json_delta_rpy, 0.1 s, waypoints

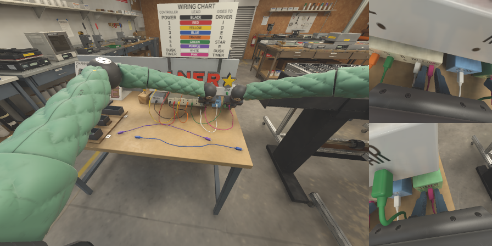R 963 -200 912, 65 0 -76, 0 -100 0, 21. L 961 -32 913, 64 1 -77, 1 -100 -1, 21. Base. Head 8 38. Camera 152 10 1371, 77 11 -63, 14 -99 0

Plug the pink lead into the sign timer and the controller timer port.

{"right": {"position": {"x": -16.4, "y": -0.7, "z": 19.2}, "rotation": {"roll": 0.0, "pitch": 0.4, "yaw": -0.3}}, "left": {"position": {"x": -16.4, "y": -0.1, "z": 19.1}, "rotation": {"roll": 0.1, "pitch": 0.0, "yaw": 0.0}}, "base": {"forward": -0.6, "left": 0.1, "turn_left": 0.0}, "head": {"pan": 0.5, "tilt": 0.0}}
